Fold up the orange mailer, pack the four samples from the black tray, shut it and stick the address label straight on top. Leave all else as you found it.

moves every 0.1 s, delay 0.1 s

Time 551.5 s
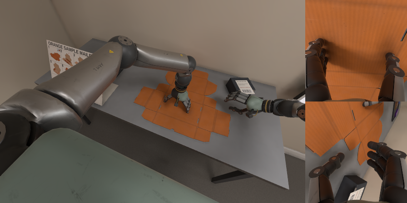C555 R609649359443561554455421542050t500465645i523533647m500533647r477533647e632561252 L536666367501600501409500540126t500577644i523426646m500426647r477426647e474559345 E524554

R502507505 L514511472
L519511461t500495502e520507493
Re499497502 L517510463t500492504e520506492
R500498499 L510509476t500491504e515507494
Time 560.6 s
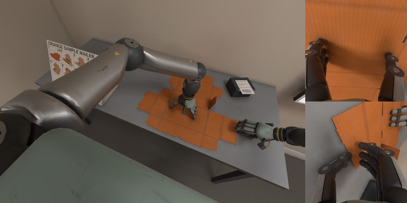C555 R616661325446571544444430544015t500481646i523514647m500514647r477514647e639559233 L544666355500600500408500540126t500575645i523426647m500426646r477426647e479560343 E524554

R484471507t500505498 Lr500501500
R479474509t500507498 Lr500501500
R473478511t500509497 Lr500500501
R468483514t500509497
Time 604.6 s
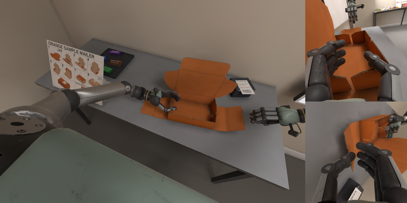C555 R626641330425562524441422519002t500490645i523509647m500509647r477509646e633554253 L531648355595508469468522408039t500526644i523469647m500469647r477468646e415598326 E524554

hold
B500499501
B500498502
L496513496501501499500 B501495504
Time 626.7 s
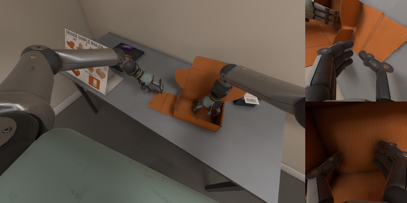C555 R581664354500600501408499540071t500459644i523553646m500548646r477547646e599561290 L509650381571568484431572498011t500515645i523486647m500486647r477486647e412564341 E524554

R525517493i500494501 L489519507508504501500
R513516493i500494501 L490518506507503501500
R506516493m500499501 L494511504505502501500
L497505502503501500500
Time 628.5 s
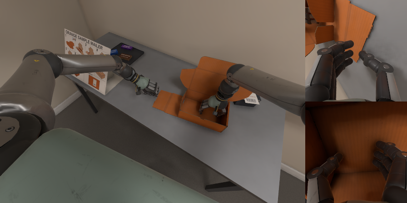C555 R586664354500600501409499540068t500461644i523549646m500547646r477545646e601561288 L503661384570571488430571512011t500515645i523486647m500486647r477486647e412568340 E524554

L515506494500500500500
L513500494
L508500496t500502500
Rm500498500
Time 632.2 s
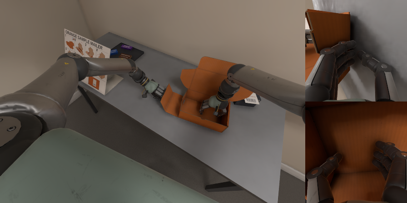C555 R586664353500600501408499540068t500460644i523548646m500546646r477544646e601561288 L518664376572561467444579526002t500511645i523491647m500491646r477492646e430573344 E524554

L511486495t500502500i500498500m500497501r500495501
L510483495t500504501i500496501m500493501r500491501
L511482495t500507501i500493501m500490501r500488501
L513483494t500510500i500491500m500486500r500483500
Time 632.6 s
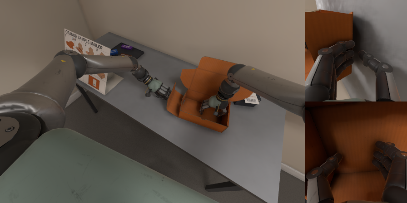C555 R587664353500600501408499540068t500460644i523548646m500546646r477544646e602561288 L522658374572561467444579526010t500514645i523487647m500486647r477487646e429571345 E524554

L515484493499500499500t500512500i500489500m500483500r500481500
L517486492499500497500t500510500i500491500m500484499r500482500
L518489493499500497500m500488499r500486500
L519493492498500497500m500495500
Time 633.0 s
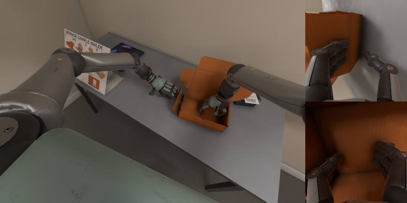C555 R586664353500600501408499540068t500460644i523548646m500546646r477544646e602561288 L529651371574559466446581525041t500527645i523475647m500467646r477467646e428570345 E524554

L521495491m500504500r500496500
L521497490500501499500m500507501r500499501
L521497491r500502501
L521498491503500502500r500504501
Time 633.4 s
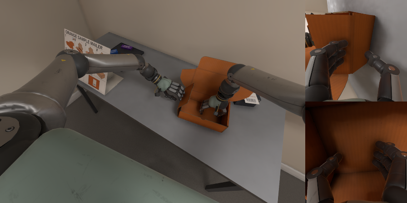C555 R586664353500600501408499540068t500460644i523548646m500546646r477544646e601561288 L536649368575557465449582524040t500528645i523474647m500471647r477465646e431571345 E524554

L520499491505499504500m500502500r500506501
L514499494m500502500r500507500
L509501496502500502500i500497501m500501500
hold
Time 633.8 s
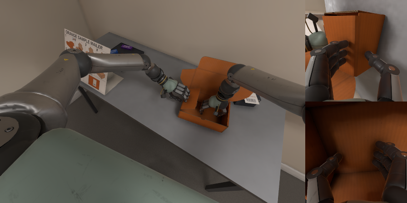C555 R587664354500600501408499540068t500460644i523548646m500546646r477544646e602561288 L543648365573561468446580527037t500528645i523476646m500473647r477471647e434571346 E524554

L503502499i500497501
Li500497501r500501500
hold
L503502499501500501500
L505502497505498504500e501494502
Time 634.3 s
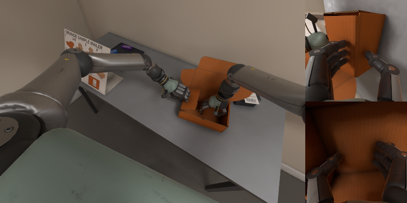C555 R586664354500600501408499540068t500460644i523548646m500546646r477544646e601561288 L543649365572562469445579529037t500528645i523473646m500474647r477473647e434570346 E524554

L508502495510497507500
L508503495514497509500
L506504496515497510500i500501501
L505504497516497511500
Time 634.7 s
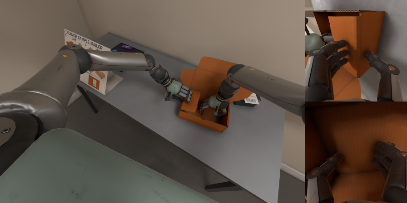C555 R586664354500600501408499540068t500460644i523548646m500546646r477544646e601561288 L545649364567572481437568538037t500528645i523471647m500474647r477473647e434567347 E524554

L505505498516497511500t500500499i500503500
L505505498516496510500
L504506498516495509500i500504499
L503506499517495508500i500504500
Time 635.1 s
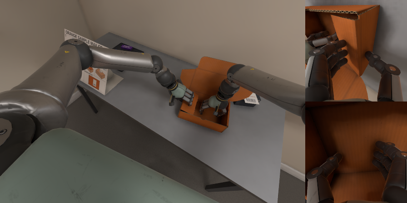C555 R586664354500600501408499540068t500460644i523548646m500546646r477544646e601561288 L546651363556583503427548548037t500529645i523471647m500474647r477473647e437564348 E524554

L503506499517495508500i500504500e517494503
L503508500517494509500t500499500i500504500e524498502
L502509501516493509500e525502501
L502511500515493508500e528505499
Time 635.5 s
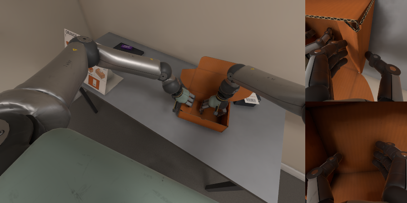C555 R586664354500600501408499540068t500460644i523548646m500546646r477544646e601561288 L547653364545585527418527551037t500529645i523473647m500474647r477473647e444562349 E524554

L501513501514492508500i500503499
L500518502511492510500
L500520502508492510500m500502500r500502500
L500513501504495507500t500496500i500501500m500505500r500505500
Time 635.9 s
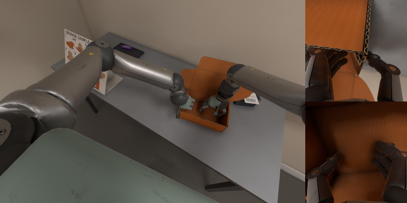C555 R586664354500600501408499540068t500460644i523548646m500546646r477544646e601561288 L547659365531583546411508545036t500528645i523474646m500474647r477473647e456565348 E524554

L499505501502498503500i500500501m500505500r500505500
L498502501501499501500t500496500i500500501m500505500r500505500
Lt500496501i500501500m500501500r500505500
L499502502500500502500t500496500r500505500
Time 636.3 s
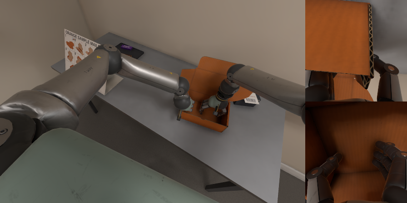C555 R586664354500600501408499540068t500460644i523548646m500546646r477545646e601561288 L546661365526583550409503542030t500524644i523471647m500477647r477479647e462567347 E524554

Lt500496500r500505500
L499501501501499501500t500495500r500501500
L498501501501499501500t500495500r500499500
L498502502t500495500
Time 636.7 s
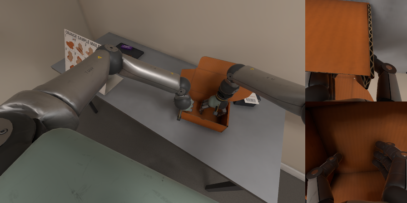C555 R586664354500600501408499540068t500460644i523548646m500546646r477545646e601561288 L546661365524583551409501541025t500519645i523471647m500476647r477481647e463568347 E524554

L498503502500499501500t500495499i500505499m500505499r500505499
L499506502t500484493i500512497m500512496r500513496
L499509501500500501500t500474486i500519495m500519494r500519493
L499512501t500473484i500518495m500519494r500520492
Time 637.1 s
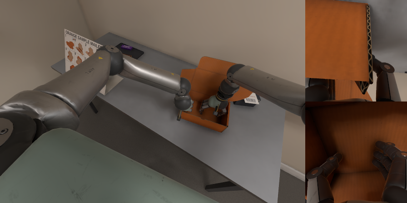C555 R586664354500600501408499540068t500460644i523548646m500546646r477545646e601561288 L545662366523583551409500540017t500515644i523476646m500479646r477483646e463568347 E524554

L501513500t500474485m500517494r500520492
L502511498i500511497m500514495r500517494
L502511498t500482491i500507498m500510497r500512496
L502510498t500494498i500502500m500503499r500504499
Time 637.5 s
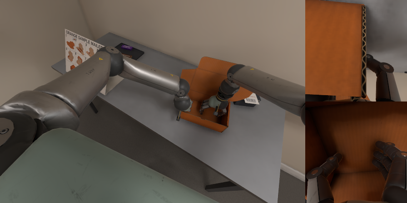C555 R587664354500600501408499540068t500460644i523548646m500546646r477544646e601561289 L545663366523582552409500541007t500510641i523484643m500486645r477487645e464569347 E524554

Lt500501500i500498501m500499500r500499500
L502509498m500498500r500499500
Lt500500499i500497501m500498500r500498500
L501507498t500500499i500495502m500498500
L501505498t500501500i500493502m500496500r500497500
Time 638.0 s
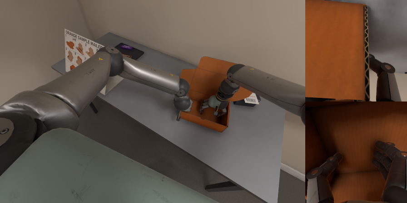C555 R586664354500600501408499540068t500460644i523548646m500546646r477544646e601561289 L546664366523582552409501540012t500514642i523485642m500484645r477485646e463569347 E524554

L500497497505500498500t500508502i500487504m500495501r500493501e500497501
L500488497511500496500t500512503i500484505m500495501r500493501
L500480499515500494500t500512503i500486504m500496501r500494501
L499478499515500494500t500507502i500493502m500498501
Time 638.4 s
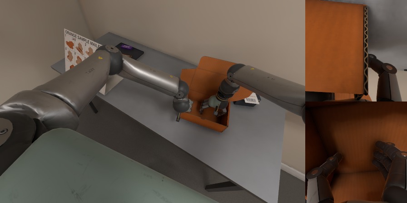C555 R586664354500600501408499540068t500460644i523548646m500546646r477544646e601560288 L545661365526578557409500541024t500519643i523473646m500478646r477480646e463568347 E524554

L498479499514500494500t500503501i500501500m500499500r500498500
L499481499512500495500i500504499
L500488500508500497500i500506499r500499500
L501495500504500499500i500506499
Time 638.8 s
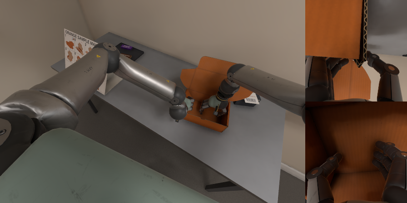C555 R586664354500600501408499540068t500460644i523548646m500546646r477544646e601561288 L545651365532562571409500541033t500526645i523467647m500475646r477476646e461566348 E524554

L501498500502500500500i500506499
Li500506499
hold
L501501500500500500500i500505499
hold
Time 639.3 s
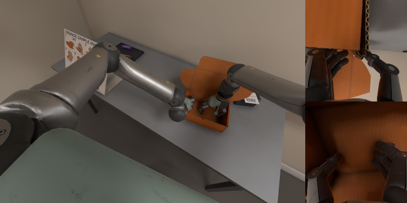C555 R586664354500600501408499540068t500460644i523548646m500546646r477544646e601561288 L545650365533559574409500541033t500526645i523469647m500475646r477476647e461566348 E524554

Li500506499
Lt500499500i500503499m500501500r500502500
Lt500495500i500501500m500504500r500505500
hold
Lt500495500i500501500m500504500r500505500
Lt500495500i500501500m500504500r500505500
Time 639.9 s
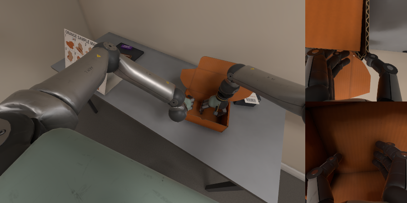C555 R586664354500600501408499540068t500460644i523548646m500546646r477544646e601561288 L545650365533559574409500541025t500522645i523469647m500479646r477481647e461566348 E524554

Lt500495500m500504500r500505500
Lt500495500i500501500m500504500r500505500
Lt500495500m500504500r500505500
Lt500495500m500504500r500505500
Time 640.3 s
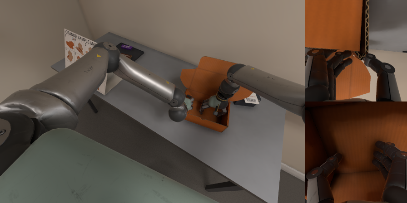C555 R586664354500600501408499540068t500460644i523548646m500546646r477544646e601561288 L545650365533559574409500541016t500517645i523469647m500483646r477486647e461566348 E524554

Lt500495500m500504500r500505500
Lt500501500m500499500r500505500
Lr500505500
Lr500505500
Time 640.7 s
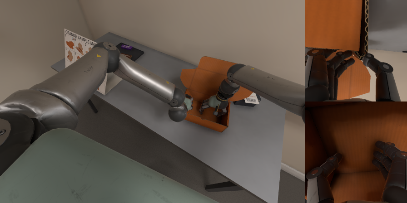C555 R586664354500600501408499540068t500460644i523548646m500546646r477544646e601561288 L544650365533559574409500541014t500515645i523469647m500484647r477491647e461566348 E524554

Lt500493498i500503499m500504499r500502499
Lt500487495i500507498m500507498r500503497
Lt500485494i500508498m500508498r500504497
L501500500t500486494i500508498m500509497
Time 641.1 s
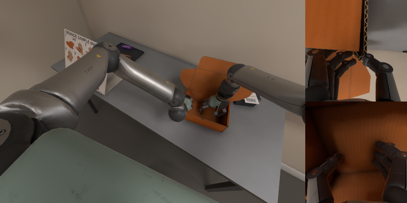C555 R586664354500600501408499540068t500460644i523548646m500546646r477544646e601561288 L544650366533559574409500541010t500512644i523471646m500485646r477496645e461566348 E524554

Lt500491496i500504500r500501500
Lt500494497i500501500
hold
Lm500509497
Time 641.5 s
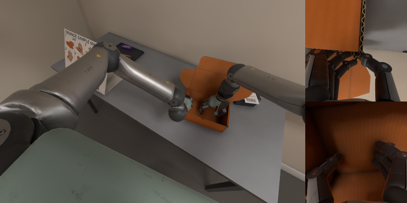C555 R586664354500600501408499540068t500460644i523548646m500546646r477544646e601561288 L544650366533559574409500541007t500510643i523475646m500485646r477497644e461565348 E524554

Lt500493497
hold
hold
L500499499
hold
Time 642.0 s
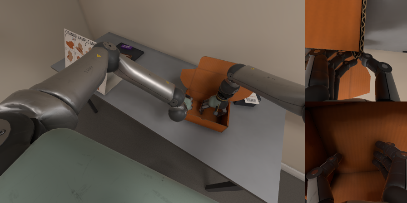C555 R586664354500600501408499540068t500460644i523548646m500546646r477544646e601560288 L544650366533559574409500541007t500510644i523475646m500485646r477497644e461565348 E524554

Lt500492497m500509497
Lt500491496i500502500m500510497r500501500
Lt500489495i500503500m500511496r500502499
hold
L501500500t500488495m500512496r500502499
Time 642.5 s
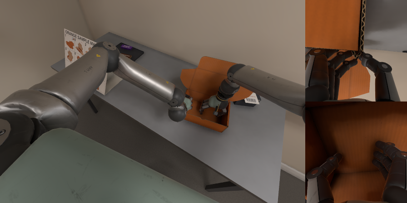C555 R586664354500600501408499540068t500460644i523548646m500546646r477544646e601560288 L544650366533559574409500541007t500510644i523475646m500486647r477498644e461565348 E524554

hold
Lt500491497i500501500m500511496r500500501
Lt500494498i500499500r500499501
hold
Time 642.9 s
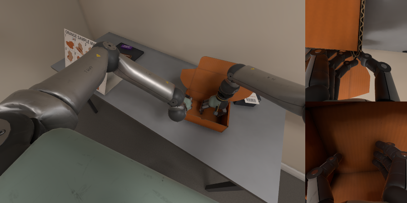C555 R586664354500600501408499540068t500460644i523548646m500546646r477544646e601561288 L544650366533559574409500541006t500509644i523476646m500486647r477499644e461565348 E524554

L501504500t500492497i500501500m500512496
L501508500t500495498m500510497
L501512500t500496498m500509497r500499501
L501514500t500494498i500501500m500509497
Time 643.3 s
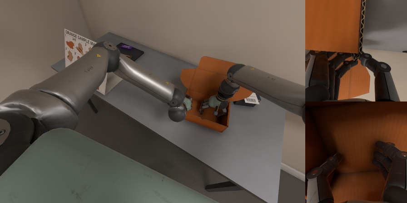C555 R586664354500600501408499540068t500460644i523548646m500546646r477544646e601561288 L544650366533558574409500541005t500509644i523476646m500486647r477499644e461565348 E524554

L500515500t500491496i500502499m500507498r500500501
L499518500t500489495e508500498
L499520500498499503500t500487494i500503499m500507498r500501500
L500521499498497504500t500486494m500508498r500502500
